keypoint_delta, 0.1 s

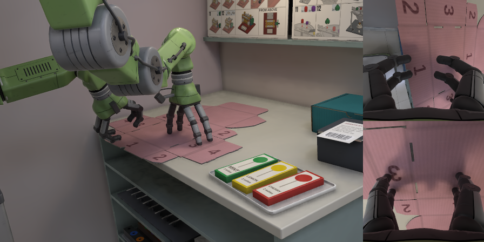R -23 376 1105, 0 100 -1, -56 1 83, 126, tips 19 -74 147, 18 74 147, -18 74 147, -18 -74 147. L -204 351 1119, 21 88 43, 82 -40 42, 45, tips 18 31 131, 18 -30 131, -18 -30 131, -18 30 130. Base. Camera 1273, -3 29 96, 99 12 0

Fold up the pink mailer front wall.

R499515498501501502500499502t500500500i500500500m500500500r500500500 L482524486511491506506500505t500500500i500499501m500499501r500501500 B500500500
